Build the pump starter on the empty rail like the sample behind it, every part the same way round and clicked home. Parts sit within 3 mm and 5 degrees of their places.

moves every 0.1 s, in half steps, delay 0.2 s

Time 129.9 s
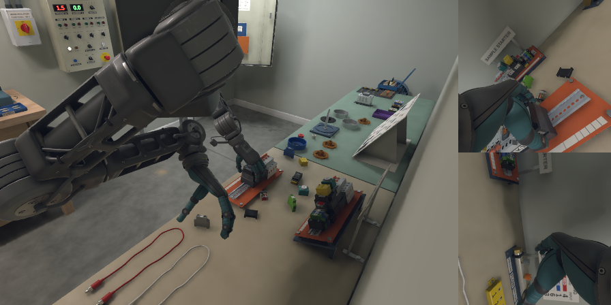C531 R488618362473572436594505465096t515488623i521606624m504606625r487607622e426561330 L522655464510599512422500562072t515497624i521410625m504410626r487409622e466556542

Lt500494500i500506500m500505500r500504500
hold
Lt500494500i500506500m500505500r500504500
Lt500495500i500506500m500505500r500505500
Lt500495500i500505500m500505500r500505500
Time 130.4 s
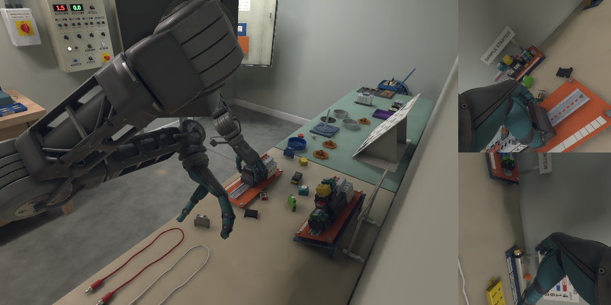C531 R488618362473572436594505465096t515488623i521606624m504606625r487607622e426561330 L522655464510599512422500562061t515491624i521416625m504415626r487413622e466556542

Lt500496500i500501500m500505500r500505500
Lt501490500i500506500m500503499r500507500
Lt502467494i500518498m501509498
Lt505448482i499530493m501515496r501507499
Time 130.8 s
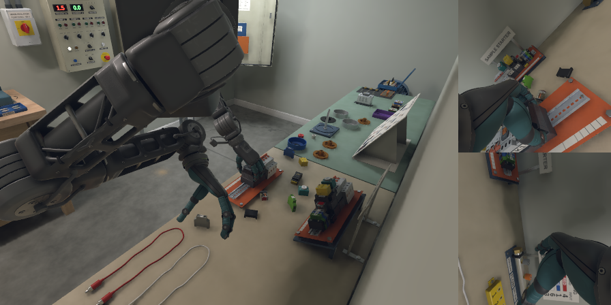C531 R488618362473572436594505465096t515488623i521606624m504606625r487607622e426561330 L522655464510599512422500562056t515489624i521418625m504418626r487418622e466556542

Lt506444476i499533491m501517495r501509498
Lt506443475i499535490m500519495
Lt505444475i500536490m500520495
hold
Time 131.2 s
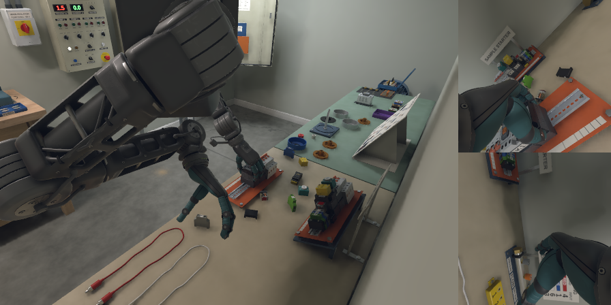C531 R488618362473572436594505465096t515488623i521606624m504606625r487607622e426561330 L522655464510599512422500562052t516486625i521419625m504419625r487419622e466555542

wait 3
L500502500
L500506500
L500510500
L499516502
L499520504
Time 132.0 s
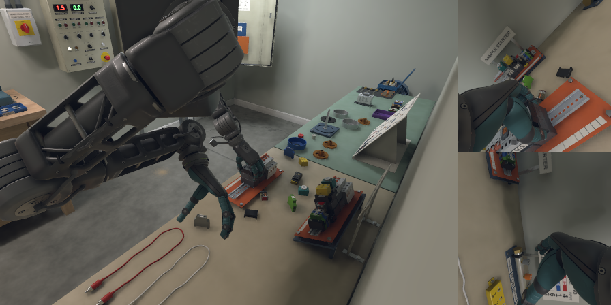C531 R488618362473572436594505465096t515488623i521606624m504606625r487607622e426561330 L522655464510599512422500562052t516486625i522420625m504419625r488419621e466556542

L498526506
L498532506
L496532505
hold
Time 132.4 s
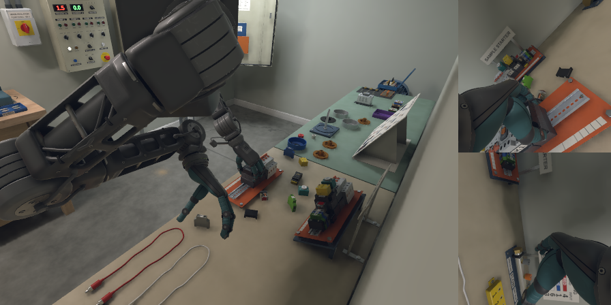C531 R488618362473572436594505465096t515488623i521606624m504606625r487607622e426561330 L522655464511599512422501562052t516487624i522420625m504420625r488419621e466556541

hold
L496520505
L497510503
L497502503
L498494501
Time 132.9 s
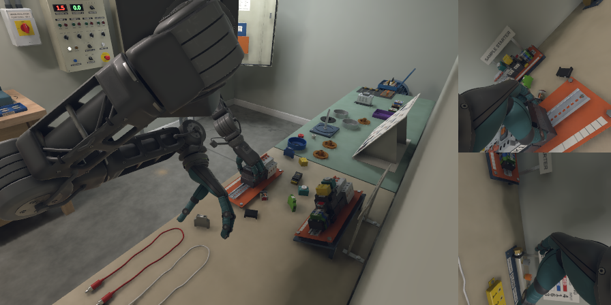C531 R488618362473572436594505465096t515488623i521606624m504606625r487607622e426561330 L522655464510599512422501562052t516487624i522420625m504420625r488420621e466556542

L498494501
hold
hold
Lt503455486i498527494m501514497r500507499
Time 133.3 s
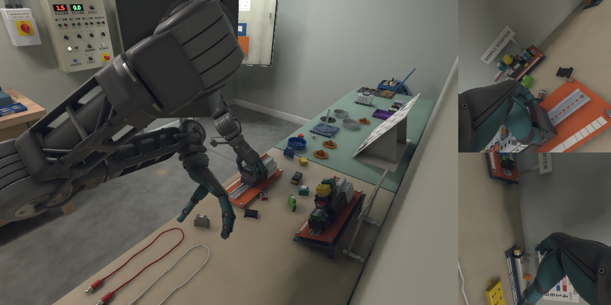C531 R488618362473572436594505465096t515488623i521606624m504606625r487607622e426561330 L522655464510599512422500562052t516487624i522420625m504419625r488419621e466556542

Lt501484498i499509499m500505499r500502500
L498498501t500501500i500499500m500499500r500499500
L499498502t500503500i501497500m500497500r500497500
Lt500505499i501496500m500495500r500495500
L500496500t500514499i500487500m500486500r500486500
L500490500t499510500i499487500m500489500r500490500
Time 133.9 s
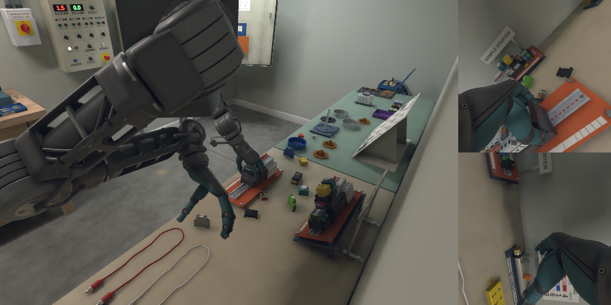C531 R488618362473572436594505465096t515488623i521606624m504606625r487607622e426561330 L522655464510599512422500562059t516490624i522416625m504416625r488416622e466555542

L500480500t499504501i499495500m500496500r500497500
L498462499i499504500m500504500r500503500
L497450497t500497500
L497446495t500498500
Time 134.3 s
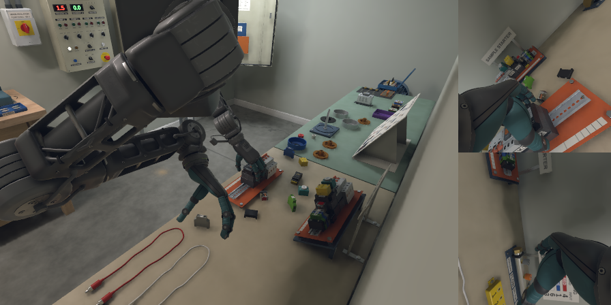C531 R488618362473572436594505465096t515488623i521606624m504606625r487607622e426561330 L522650464510599512422500562076t515499625i521407626m504407626r488408622e466553543

L499448496
L499462498
L498478499
L499490498
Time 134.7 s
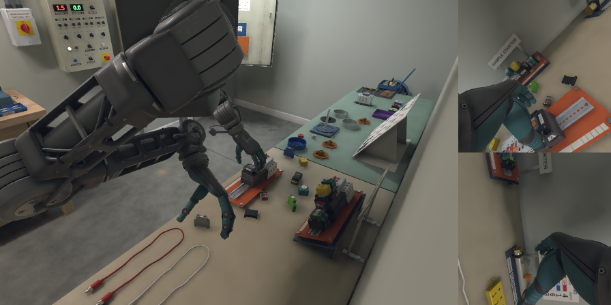C531 R488618362473572436594505465096t515488623i521606624m504606625r487607622e426561330 L522640463510599512422500562072t515497624i521410626m504410626r488409622e467547546

hold
hold
hold
B499499496
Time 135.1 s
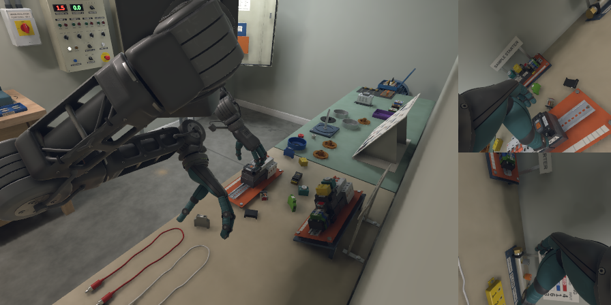C531 R488618362473572436594505465096t515488623i521606624m504606625r487607622e426561330 L522638463510599512422500562072t515497625i521410626m504410626r488409622e468546547

B496496483
L500500500 B491492466
B487487450
B485483438
B485482432
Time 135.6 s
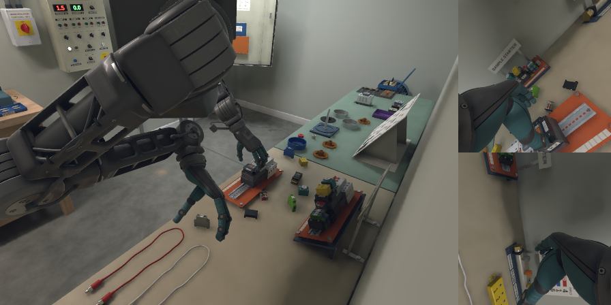C531 R483618359469572438591505459096t515488623i521606624m504606625r487607622e417561331 L523638458511599512426500567072t515497625i521410626m504410626r488409622e477546544

B486482433
B488482440
B491485451
B494490467
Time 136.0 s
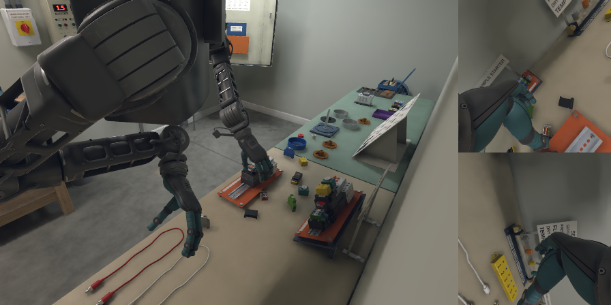C531 R467618350457572445582505443096t515488623i521606624m504606625r487607622e397561335 L526638440513599509440500580072t515497625i521410626m504410626r488409622e497546533

B497496485
hold
hold
hold
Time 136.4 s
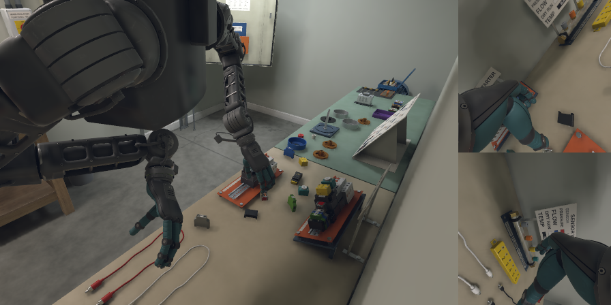C531 R460618347453572449577505436096t515488623i521606624m504606625r487607622e391561337 L526638431514599508447500585072t515497625i521410626m504410626r488409622e503546528

hold
hold
L505500504499506502500t500511500i500489500m500488500r500489500
L511502511499514502500t500512500i500487500m500487500
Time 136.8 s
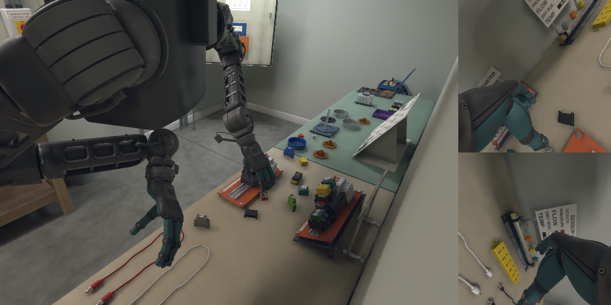C531 R461618347453572448577505436096t515488623i521606624m504606625r487607622e392561337 L526638432514599508447500585072t515497625i521410626m504410626r488409622e503546528

L524504525499524504500r500490500
L534508534498532508500t500503499
L539508538496530507500
L538508535496524505500
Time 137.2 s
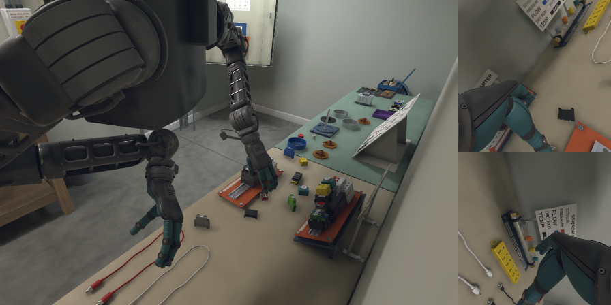C531 R461618347453572448577505436096t515488623i521606624m504606625r487607622e392561337 L530640436512599505461500592095t515508624i521399626m504397626r488397622e507539530

L532510534499520504500
L533510530499520504500
L531508529499518504500
L530508527499514504500
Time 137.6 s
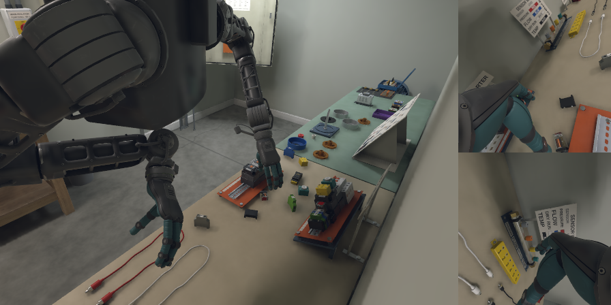C531 R461618347453572448577505436096t515488623i521606624m504606625r487607622e392561337 L538642443509600502477500597096t515509624i521399626m504397626r488396622e511533530

L525508523499512502500
L525508523499510502500
L524508525501510502500
L526510526501512502500
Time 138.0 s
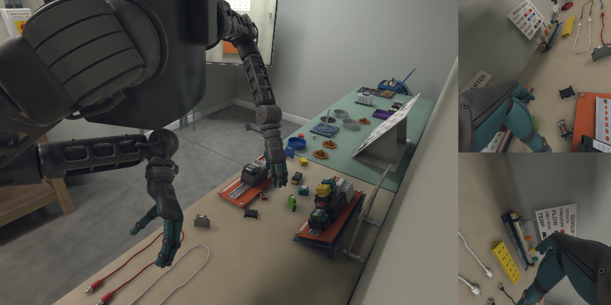C531 R461618347453572448577505436096t515488623i521606624m504606625r487607622e392561337 L544644449507600500487501599096t515509624i521399626m504397626r488396622e514531530

L531512529499516504500
L541516540498520506500
L551518547499522504500
L559522556500526506500
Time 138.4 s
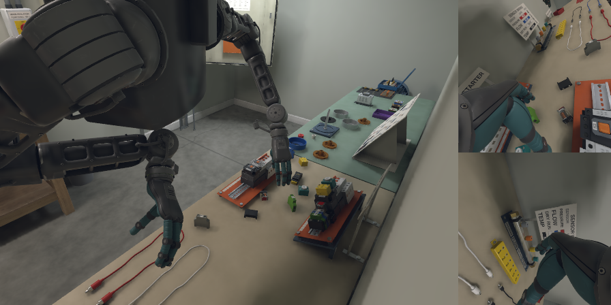C531 R461618347453572448577505436096t515488623i521606624m504606625r487607622e392561337 L550646455504600500497500600096t515509624i521399626m504397626r488396622e516532529

L567528564500532506500
L573528566500536506500
L569530565502540507500
L561528557504540507500
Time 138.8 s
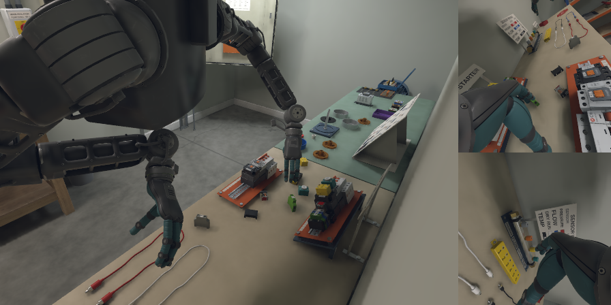C531 R461618347453572448577505436096t515488623i521606624m504606625r487607622e392561337 L565652469499600498523502597096t515509624i521399626m504397626r488396622e520539525

L549526547504538507500
L535520532504532507500
L519512520505522505500
L507506510503512503500
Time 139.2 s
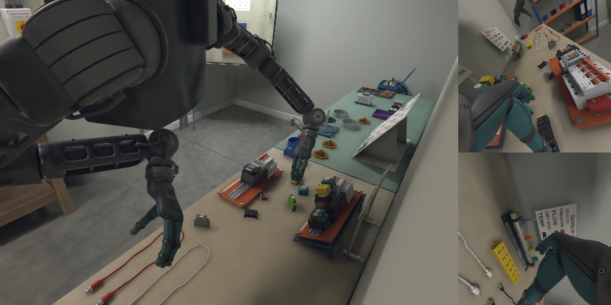C531 R461618347453572448577505436096t515488623i521606624m504606625r487607622e392561337 L574657478494600500545502589096t515509624i521399626m504397626r488396622e529549516

hold
hold
hold
hold
hold
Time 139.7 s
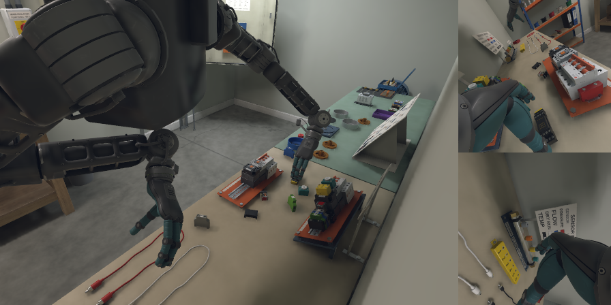C531 R461618347453572448577505436096t515488623i521606624m504606625r487607622e392561337 L575658479493600502550502587096t515509624i521399626m504397626r488396622e531551514

L502500501
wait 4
Li499498499m500508500r500503500
Lt500501500i497497499m500534491r500522499
Lt500503499i495495498m501554469r501549483
Lm502547453r502556458
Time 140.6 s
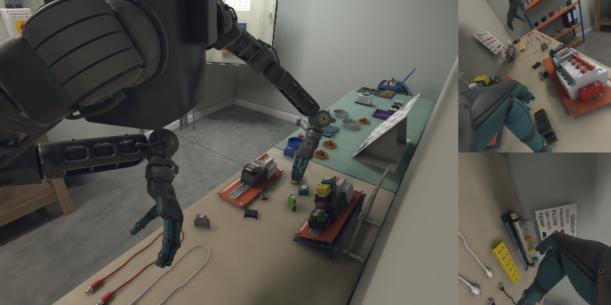C531 R461618347453572448577505436096t515488623i521606624m504606625r487607622e392561337 L575658479493600502550502587093t515509624i520400626m504402626r488399622e531551514

Li497497499m502524460r502537447
Lm501506479
Lm500501493
Lm500500498
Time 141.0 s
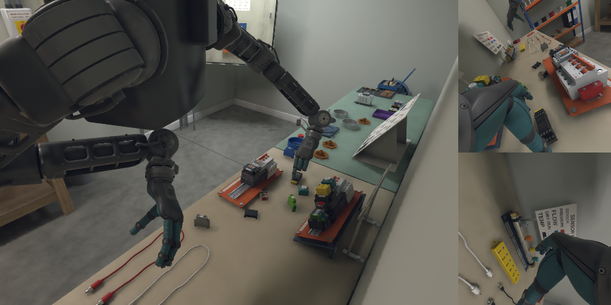C531 R461618347453572448577505436096t515488623i521606624m504606625r487607622e392561337 L575658479493600502550502587071t515512623i516395624m506456578r490459575e531551514

Lt500497501i500502500
L500504500
L500512500500502500500
L501524498i500497499
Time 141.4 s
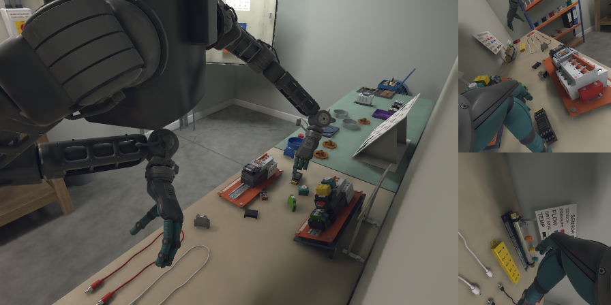C531 R461618347453572448577505436096t515488623i521606624m504606625r487607622e392561337 L575658479493600502550502587068t515511623i515399625m506457575r490459566e531551514

L499536498
L499538498
L498534499
L500524500
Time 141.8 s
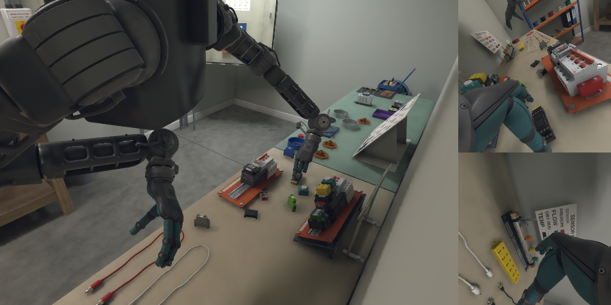C531 R461618347453572448577505436096t515488623i521606624m504606625r487607622e392561337 L575663479493600502550502586065t515509624i515401626m506456575r490459566e532556510

L500514500
L500506500e507498496
hold
hold
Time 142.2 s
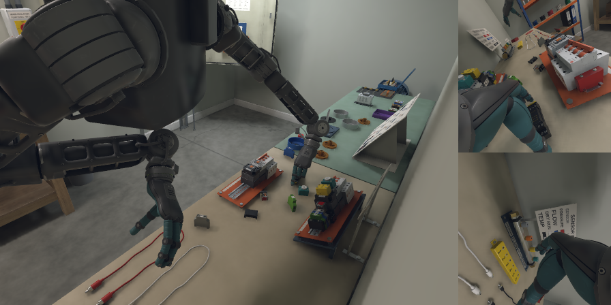C531 R461618347453572448577505436096t515488623i521606624m504606625r487607622e392561337 L575668479493600502550502586065t515509624i515400626m506456575r490459566e533558508

hold
hold
Lt500499501i500499500
Lt500493501i500502500
hold
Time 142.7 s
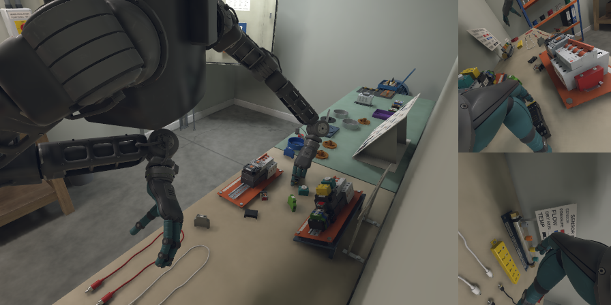C531 R461618347453572448577505436096t515488623i521606624m504606625r487607622e392561337 L575668479493600502551502586065t515509624i515400626m506456575r490459566e533557508

Lt500496500i500503500
Li500504500
hold
Lt500503499i500503499
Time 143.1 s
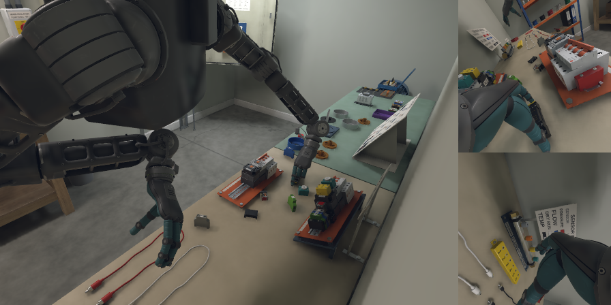C531 R461618347453572448577505436096t515488623i521606624m504606625r487607622e392561337 L575668479493600502551502586058t515503625i515404626m506456575r490459566e533557508

Lt500506499i500503500
Li500504500
Li500505500
hold
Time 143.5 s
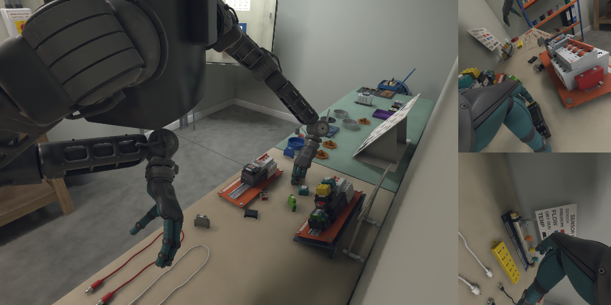C531 R461618347453572448577505436096t515488623i521606624m504606625r487607622e392561337 L575668479493600502551502586060t515508624i515409626m506456575r490459566e533557508

Li500504500
Li500505500
Li500505500
Li500505500
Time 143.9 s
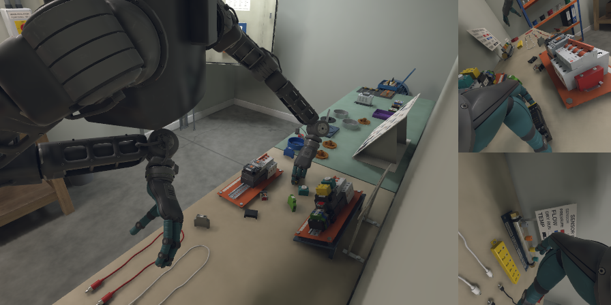C531 R461618347453572448577505436096t515488623i521606624m504606625r487607622e392561337 L575668479493600502551502586057t515508624i515415625m506456575r490459566e533557508

Li499500500
Lt500483503i501515499m500500498r500500498
Lt501466503i503529495m500500497r500500497
Lt501455500i504539489m500500497r500500497
L500498500i504539489m500500497r500500497
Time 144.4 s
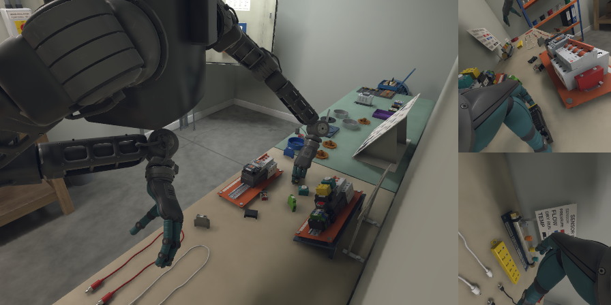C531 R461618347453572448577505436096t515488623i521606624m504606625r487607622e392561337 L575668479493600502551502586054t515506625i515418626m506456573r490459565e533557508

L500494500t502458499i504540488m500500497r500500497
L500480500500502500500m500500497r500500497
L500464500500504500500i505541488m500500497r500500497
L496444499500510500500
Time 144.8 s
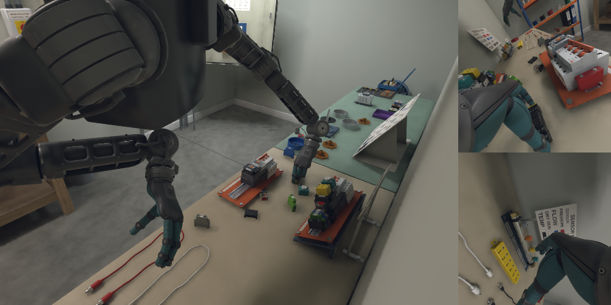C531 R461618347453572448577505436096t515488623i521606624m504606625r487607622e392561337 L575667479493600502551502586051t515504625i513418625m506456569r490459561e533556509

L490426497500520500500t500459499i507540489m500500497r500499497
L481412495498530499500
L470408489498540499500m500500497r500499498
L457410484498546499500
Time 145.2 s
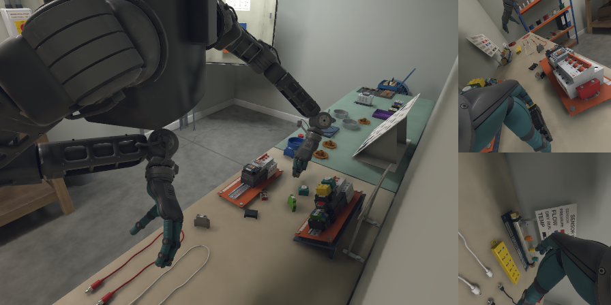C531 R461618347453572448577505436096t515488623i521606624m504606625r487607622e392561337 L574654478494600503560502580051t515503625i515418625m506456566r490459558e530547516

L446418479500550500500t503459499i502541488m500499498r500499499
L434430477500552500500
L425442473500552500500t505460499r500499499
L415454470499552502500
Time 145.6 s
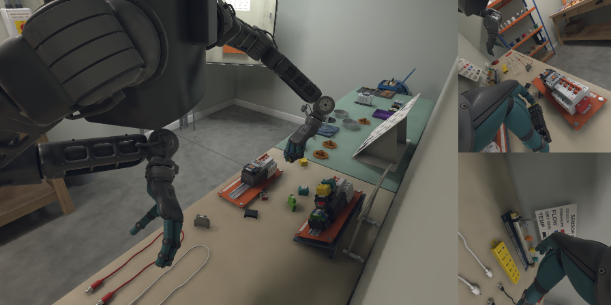C531 R461618347453572448577505436096t515488623i521606624m504606625r487607622e392561337 L564636475496600504583501556051t512503625i520418626m506456563r490458556e526537523

L412466467499552502500t507460499
L408482466499552502500
L406494465500554500500t507460499i499541487
L408512466500556500500e508516492
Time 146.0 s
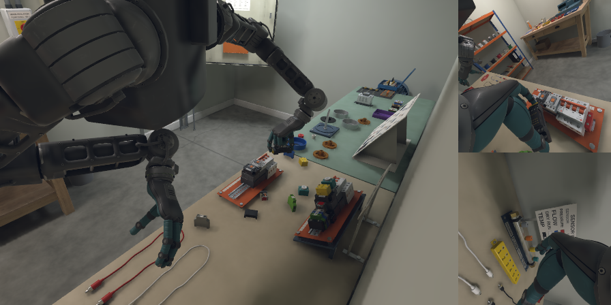C531 R461618347453572448577505436096t515488623i521606624m504606625r487607622e392561337 L547627469498600504598501520051t514503625i520418626m506455563r490457556e523534525

L410528466499556502500
L420546467499556502500i506539489
L429562472500556500500t499459499i507540489
L442576478500552500500
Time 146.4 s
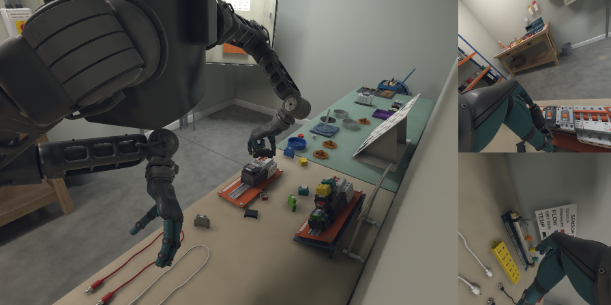C531 R461618347453572448577505436096t515488623i521606624m504606625r487607622e392561337 L525631461500600504597501475051t520503625i513418625m506455563r490457556e526540522

L456584486500548500500t497459499
L473580492500538500500
L486570498500528500500
L497556503500516500500
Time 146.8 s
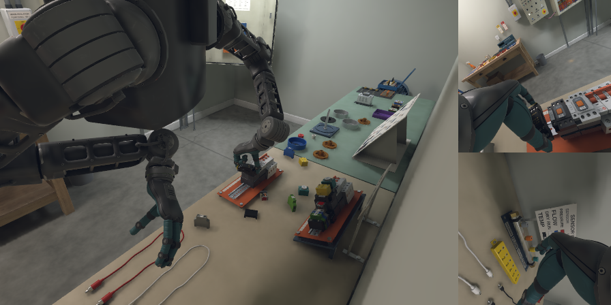C531 R461618347453572448577505436096t515488623i521606624m504606625r487607622e392561337 L516646458501600503584501446051t516503625i518418626m506455563r490457556e529554514

L503540505t503460499
L505526505500502500500
L503514503
L502508501t505460499
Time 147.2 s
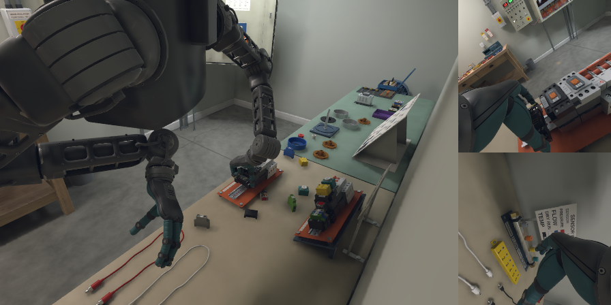C531 R461618347453572448577505436096t515488623i521606624m504606625r487607622e392561337 L515657458501600503578501437051t515503625i518417626m506455563r490457556e529559510

hold
hold
hold
hold
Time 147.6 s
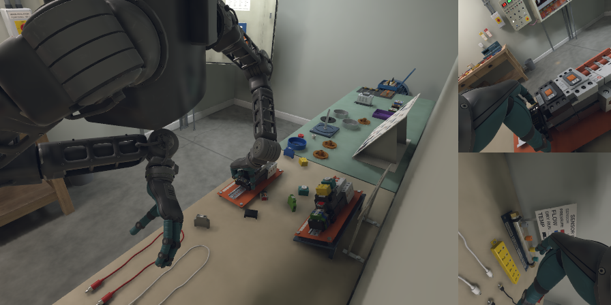C531 R461618347453572448577505436096t515488623i521606624m504606625r487607622e392561337 L516659458501600503578501437051t517503625i518418626m506455563r490457556e529559510

L496504513493500496500
L494510523486500492500
L494510523486500492500
L499510510490500491500
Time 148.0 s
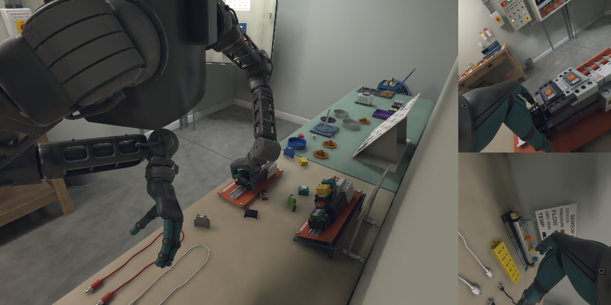C531 R461618347453572448577505436096t515488623i521606624m504606625r487607622e392561337 L515660461504600498578496437051t517503625i518418626m506455563r490457556e527557513

L501510504
L501510504
L503506503
L504502499
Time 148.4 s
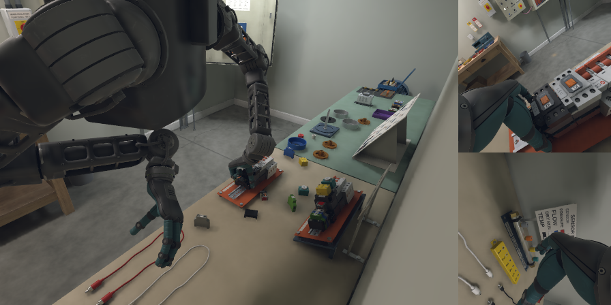C531 R461618347453572448577505436096t515488623i521606624m504606625r487607622e392561337 L515661462508600494578490438051t517503625i518418626m506455563r490457556e525555515

L507500498
L509500498501500502500
L508502500505500505500
L506502500510500509500
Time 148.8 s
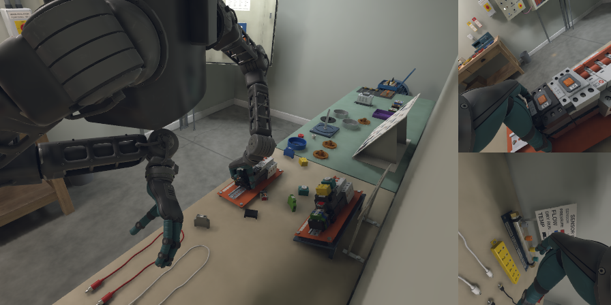C531 R461618347453572448577505436096t515488623i521606624m504606625r487607622e392561337 L516662462507600494578490438051t517503625i518418626m506455563r490457556e526556514

L506504500511500511500
L504506499509500511500
L504504501
L504504501501500502500
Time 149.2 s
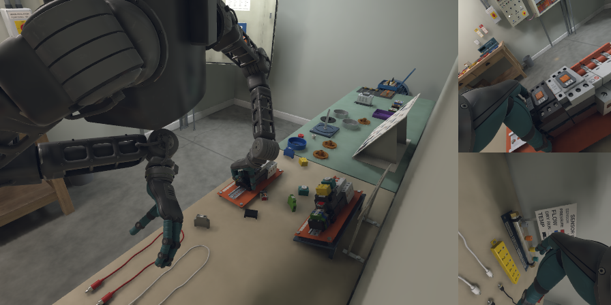C531 R461618347453572448577505436096t515488623i521606624m504606625r487607622e392561337 L516663462500600500578500437051t517503625i518418626m506455563r490457556e528559511

hold
hold
L501510502t504455497i503545485
L501518504t504451496i503548482
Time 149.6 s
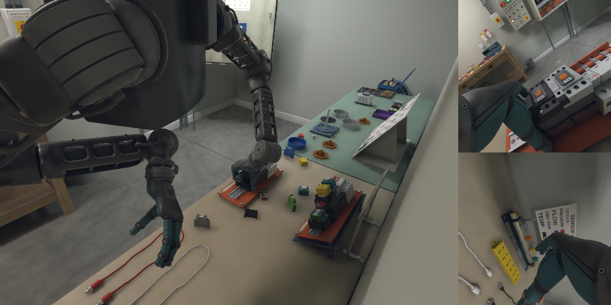C531 R461618347453572448577505436096t515488623i521606624m504606625r487607622e392561337 L516663462499600501578502437051t517503625i518418626m506455563r490457556e528559510

L499524504t504450495i506549482
L498528501t501447494i508548483
L499528504
hold
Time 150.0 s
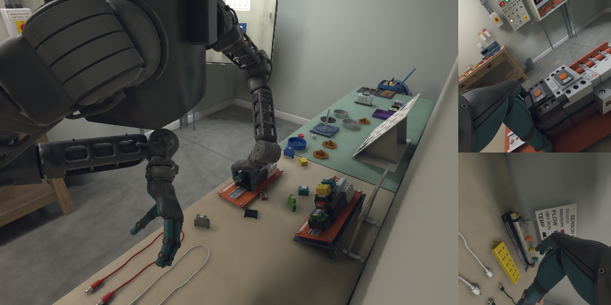C531 R461618347453572448577505436096t515488623i521606624m504606625r487607622e392561337 L517663462500600501577501437051t518502625i514417625m506455563r490457556e528559510

hold
L497518503e508504492
L497508503
L498500501
